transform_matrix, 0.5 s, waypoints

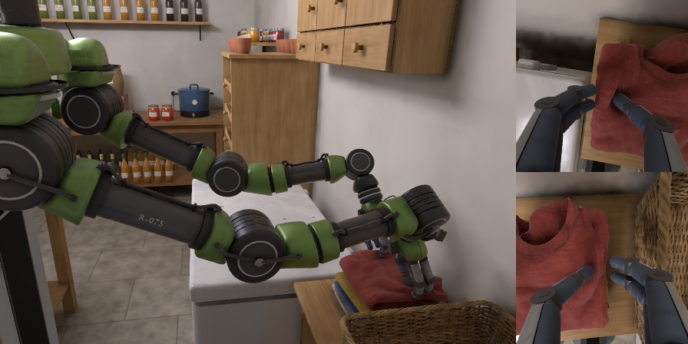R 810 -130 963, 23 -7 -97, 1 -100 7, 22, tips 0 -20 145, 12 19 146, -12 19 146. L 807 41 964, 23 8 -97, 3 -100 -7, 23, tips 0 24 147, 12 -16 146, -12 -17 147. Base. Camera 317 -775 1484, 18 93 -32, 98 -18 1
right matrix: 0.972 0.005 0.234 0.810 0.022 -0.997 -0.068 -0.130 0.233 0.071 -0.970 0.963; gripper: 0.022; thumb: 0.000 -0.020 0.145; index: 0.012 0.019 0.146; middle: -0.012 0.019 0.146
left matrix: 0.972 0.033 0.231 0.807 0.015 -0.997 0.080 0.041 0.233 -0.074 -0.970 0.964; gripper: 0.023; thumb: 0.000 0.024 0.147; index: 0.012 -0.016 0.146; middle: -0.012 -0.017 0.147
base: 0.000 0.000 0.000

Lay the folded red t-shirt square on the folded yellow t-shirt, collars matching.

right matrix: 0.974 0.017 0.226 0.808 0.019 -1.000 -0.007 -0.127 0.226 0.011 -0.974 0.993; gripper: 0.003; thumb: 0.000 -0.011 0.143
left matrix: 0.973 0.017 0.231 0.804 0.012 -1.000 0.021 0.038 0.231 -0.018 -0.973 0.994; gripper: 0.011; thumb: 0.000 0.017 0.145; index: 0.012 -0.019 0.146; middle: -0.012 -0.019 0.147
